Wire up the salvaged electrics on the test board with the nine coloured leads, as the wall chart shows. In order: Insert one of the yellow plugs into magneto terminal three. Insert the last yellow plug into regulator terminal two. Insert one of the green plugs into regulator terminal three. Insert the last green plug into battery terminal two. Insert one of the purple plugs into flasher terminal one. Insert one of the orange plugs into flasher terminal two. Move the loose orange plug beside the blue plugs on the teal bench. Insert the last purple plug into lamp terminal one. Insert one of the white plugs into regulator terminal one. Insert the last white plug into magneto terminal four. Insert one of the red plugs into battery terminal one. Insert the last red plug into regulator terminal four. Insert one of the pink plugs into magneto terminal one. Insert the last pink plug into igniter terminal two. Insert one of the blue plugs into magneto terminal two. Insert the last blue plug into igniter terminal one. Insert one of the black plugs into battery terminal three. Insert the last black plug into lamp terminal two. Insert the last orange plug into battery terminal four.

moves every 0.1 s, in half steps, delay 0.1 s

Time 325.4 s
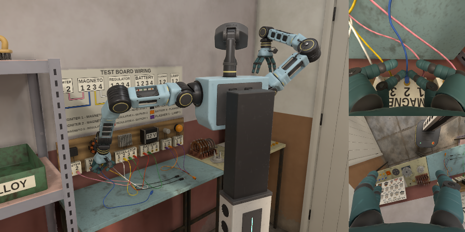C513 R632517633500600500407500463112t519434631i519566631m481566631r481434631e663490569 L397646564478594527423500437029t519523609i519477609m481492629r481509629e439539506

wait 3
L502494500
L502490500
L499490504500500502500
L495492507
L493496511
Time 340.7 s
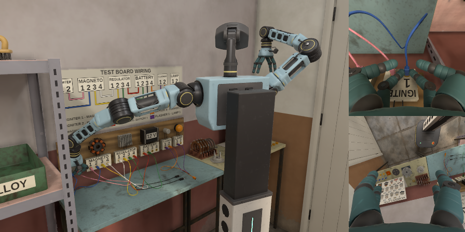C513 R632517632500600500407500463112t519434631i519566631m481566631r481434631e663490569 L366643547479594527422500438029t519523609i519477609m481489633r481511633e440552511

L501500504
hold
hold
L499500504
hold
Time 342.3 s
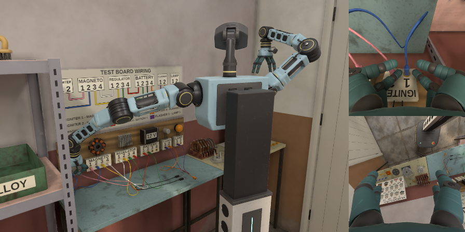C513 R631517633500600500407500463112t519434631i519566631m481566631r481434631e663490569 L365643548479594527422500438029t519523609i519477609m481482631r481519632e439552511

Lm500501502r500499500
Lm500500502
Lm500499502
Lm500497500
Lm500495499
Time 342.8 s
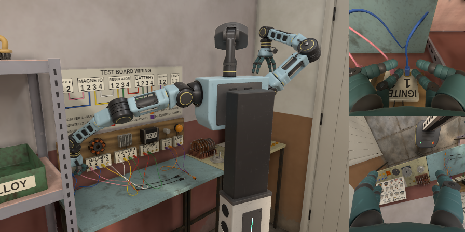C513 R632517633500600500407500463112t519434631i519566631m481566631r481434631e663490569 L366643548479594527422500438029t519523609i519477609m481485634r481518633e439552511

Lm500492498
Lm500492498e503510494
Lm500492498
L504498501e510522487
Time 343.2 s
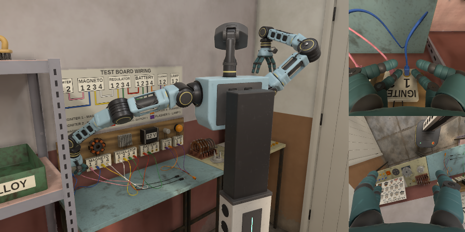C513 R631517633500600500407500463112t519434631i519566631m481566631r481434631e663490569 L366643548479594527422500438029t519523609i519477609m481483631r481518633e440552511

Lm500494502e510528487
Lm500498503e514534486
Lm500505502e514538488
Lm500508501e517544490
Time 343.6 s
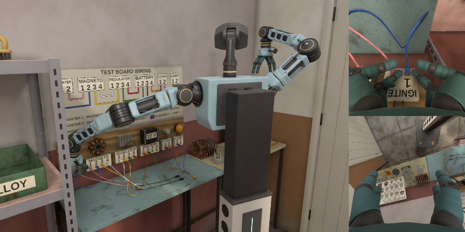C513 R631517633500600500407500463112t519434631i519566631m481566631r481434631e663490569 L366643548479594527422500438029t519523609i519477609m481483631r481518633e441556509

Lm500508501e519548492
Lm500502502e523554497
Lm500495501r500500499e522554503
Lm500493500
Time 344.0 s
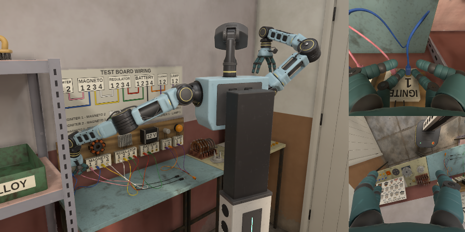C513 R632517633500600500407500463112t519434631i519566631m481566631r481434631e663490569 L366643548479594527422500438029t519523609i519477609m481488633r481518633e445565508

Lm500494499
hold
Lm500496498
Lm500495498
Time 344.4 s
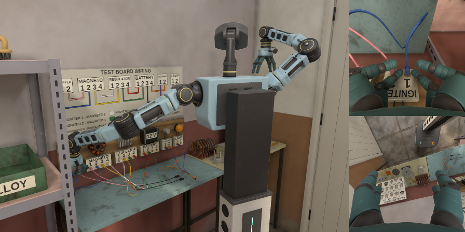C513 R632517633500600500407500463112t519434631i519566631m481566631r481434631e663490569 L366643548479594527422500438029t519523609i519477609m481484632r481518632e446568508

Lm500494498
L502498498m500493499
L507492495m500493501
L511482489m500495503
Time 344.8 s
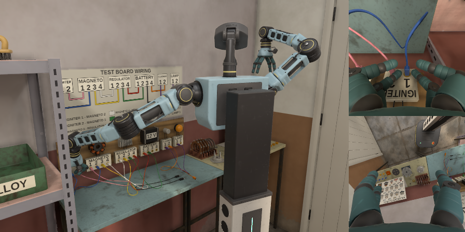C513 R631517633500600500407500463112t519434631i519566631m481566631r481434631e663490569 L366643548479594527422500438029t519523609i519477609m481481629r481518632e446568508

L527468479m500502503e515486445
L546454470500502500500m500507502e526480421
L573458477500508500500m500507502e542486409
L599472499500516500500m500502500e551496414
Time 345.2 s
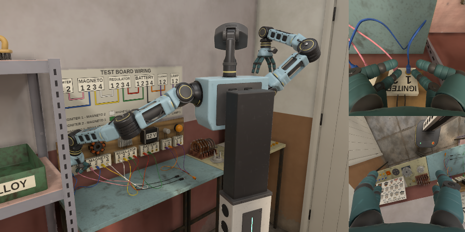C513 R631517633500600500407500463112t519434631i519566631m481566631r481434631e663490569 L370639545479594527422500438029t519523609i519477609m481483632r481518632e448566501

L618494521500524500500m500498499
L624508536500532500500
L625516544500538498500r500500499
L625520548500542498500m500499500
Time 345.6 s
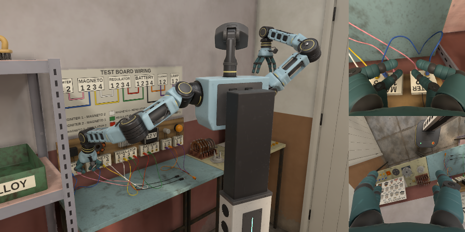C513 R632517633500600500407500463112t519434631i519566631m481566631r481434631e663490569 L390638548483594529413499451029t519523609i519477609m481482631r481518632e458566487

L623522550502546498500
L621524550502550498500
L619524549502554498500
L617524549500556498500
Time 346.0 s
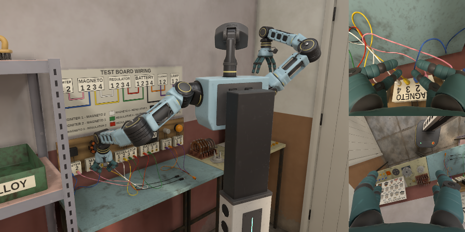C513 R632517633500600500407500463112t519434631i519566631m481566631r481434631e663490569 L409641556491594533403499474029t519523609i519477609m481482631r481518631e462567483

L614524551500556498500
L614524551502558498500
L612522553502558498500
L612522553502560498500e478494517
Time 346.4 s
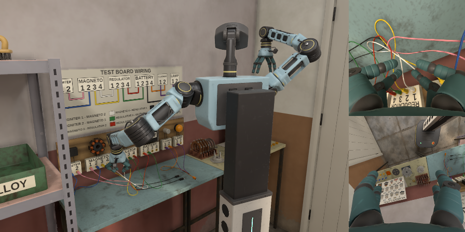C513 R632517633500600500407500463112t519434631i519566631m481566631r481434631e663490569 L427645564501594534400500505029t519523609i519477609m481482631r481518631e462567483

L612522553500558498500
L612522555500558498500
L612522555500558498500
L614522555502556498500
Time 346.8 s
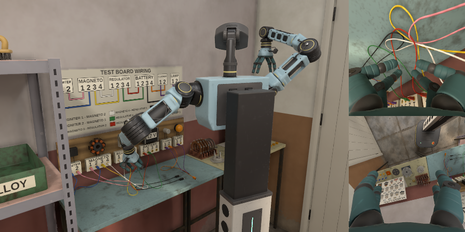C513 R632517633500600500407500463112t519434631i519566631m481566631r481434631e663490569 L444649573512594532407500535029t519523609i519477609m481482631r481518631e457567488

L616522555502554498500
L616522557502552500500
L618522557500550500500
L621522560500546500500
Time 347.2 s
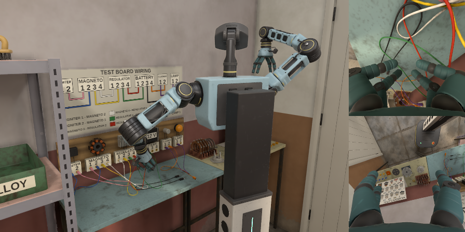C513 R632517633500600500407500463112t519434631i519566631m481566631r481434631e663490569 L463652581521594527420500560029t519523609i519477609m481482631r481518631e454572496

L623522560500542498500
L621522560502536498500
L612520555502528498500
L601518547502520500500
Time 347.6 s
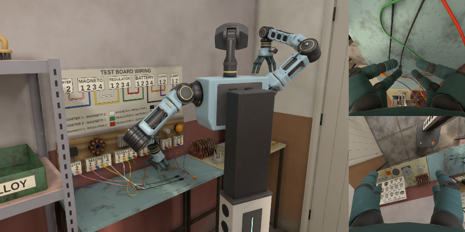C513 R632517633500600500407500463112t519434631i519566631m481566631r481434631e663490569 L482656591527594522434501576029t519523609i519477609m481482631r481518631e458583505

L578512534502514500500
L557508523
L535504513
L519502507
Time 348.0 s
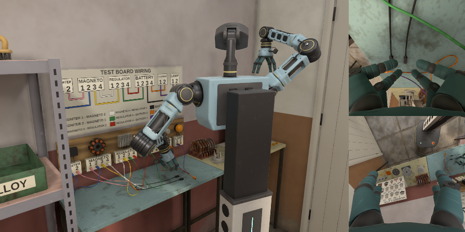C513 R632517633500600500407500463112t519434631i519566631m481566631r481434631e663490569 L493658596528594521439500579029t519523609i519477609m481482631r481518631e463590511

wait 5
L498500498
hold
hold
L498500498
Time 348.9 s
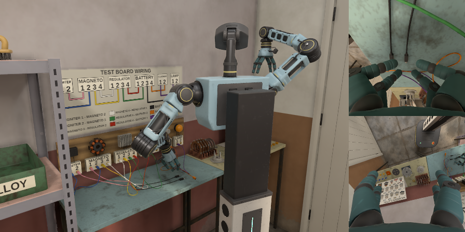C513 R632517633500600500407500463112t519434631i519566631m481566631r481434631e663490569 L494658596528594522439500579029t519523609i519477609m481482631r481518631e463590511

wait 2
L500504498
L500510498
L500522498500502500500
L500530498500504500500
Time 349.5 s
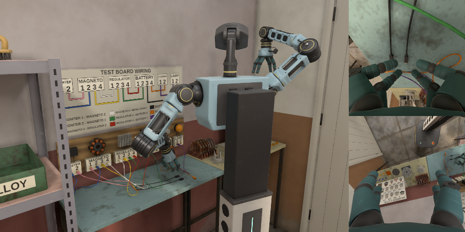C513 R632517633500600500407500463112t519434631i519566631m481566631r481434631e663490569 L493659596528594521439500579029t519523609i519477609m481482631r481518631e463590511

L501540496500506500500
L501544496
L501544496500504500500
L501538496
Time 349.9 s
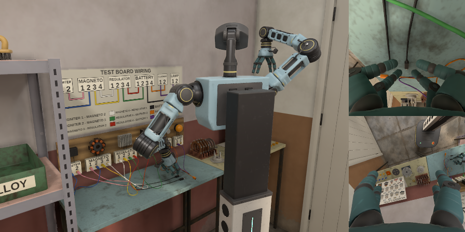C513 R632517633500600500407500463112t519434631i519566631m481566631r481434631e663490569 L494665596529594521441500581029t519523609i519477609m481482631r481518631e465591512

L500528498
L500518498
L500510498
hold
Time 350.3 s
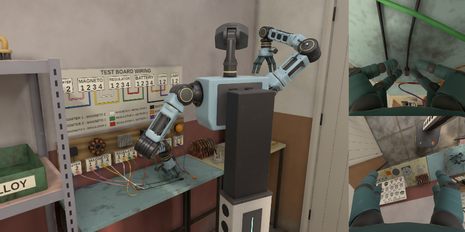C513 R632517633500600500407500463112t519434631i519566631m481566631r481434631e663490569 L494670595529594520442500581029t519523609i519477609m481482631r481518631e466593513

L500502498
hold
hold
Lm500510500r500490500
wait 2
